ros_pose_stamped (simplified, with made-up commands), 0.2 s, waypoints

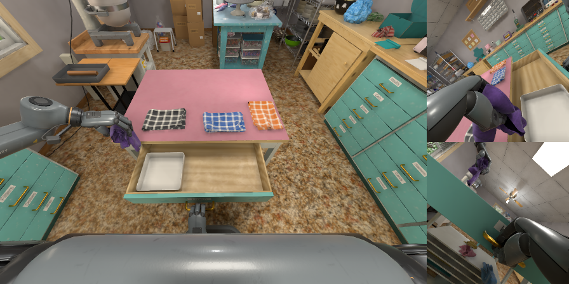R 247 74 12, 71 0 -71, 71 3 71, 0, tips 17 46 121, 24 54 124, 6 52 123, -13 55 121. L 478 352 252, 9 -24 -97, -40 88 -25, 15, tips 17 -31 123, 25 -63 124, 6 -62 125, -14 -58 121. Base. Head 0 54. Camera 124 0 695, 58 0 -81, 0 -100 0
right_pose: {position: {x: 0.2470, y: 0.0741, z: 0.0118}, orientation: {x: 0.643, y: 0.663, z: 0.268, w: 0.273}}
right_gripper: {position: 0.0000}
right_thumb: {thumb_x: 0.0166, thumb_y: 0.0462, thumb_z: 0.1207}
right_index: {index_x: 0.0242, index_y: 0.0543, index_z: 0.1237}
right_middle: {middle_x: 0.0056, middle_y: 0.0519, middle_z: 0.1225}
right_ring: {ring_x: -0.0133, ring_y: 0.0551, ring_z: 0.1214}
left_pose: {position: {x: 0.4784, y: 0.3521, z: 0.2519}, orientation: {x: -0.206, y: 0.970, z: -0.127, w: 0.019}}
left_gripper: {position: 0.0154}
left_thumb: {thumb_x: 0.0174, thumb_y: -0.0307, thumb_z: 0.1234}
left_index: {index_x: 0.0249, index_y: -0.0627, index_z: 0.1243}
left_middle: {middle_x: 0.0056, middle_y: -0.0625, middle_z: 0.1246}
left_ring: {ring_x: -0.0135, ring_y: -0.0577, ring_z: 0.1214}
base: {forward: 0.0000, left: 0.0000, turn_left: 0.000}
head: {pan: -0.001, tilt: 0.949}

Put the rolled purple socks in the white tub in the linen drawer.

right_pose: {position: {x: 0.2454, y: 0.0743, z: 0.0148}, orientation: {x: 0.643, y: 0.663, z: 0.270, w: 0.273}}
right_thumb: {thumb_x: 0.0186, thumb_y: 0.0531, thumb_z: 0.1177}
right_index: {index_x: 0.0242, index_y: 0.0493, index_z: 0.1217}
right_middle: {middle_x: 0.0056, middle_y: 0.0499, middle_z: 0.1215}
right_ring: {ring_x: -0.0133, ring_y: 0.0541, ring_z: 0.1214}
left_pose: {position: {x: 0.4779, y: 0.3524, z: 0.2522}, orientation: {x: -0.206, y: 0.970, z: -0.127, w: 0.020}}
left_gripper: {position: 0.0143}
left_thumb: {thumb_x: 0.0174, thumb_y: -0.0321, thumb_z: 0.1231}
left_index: {index_x: 0.0249, index_y: -0.0622, index_z: 0.1246}
left_middle: {middle_x: 0.0056, middle_y: -0.0625, middle_z: 0.1237}
left_ring: {ring_x: -0.0137, ring_y: -0.0576, ring_z: 0.1211}
base: {forward: 0.0002, left: 0.0000, turn_left: 0.000}
head: {pan: -0.001, tilt: 0.946}
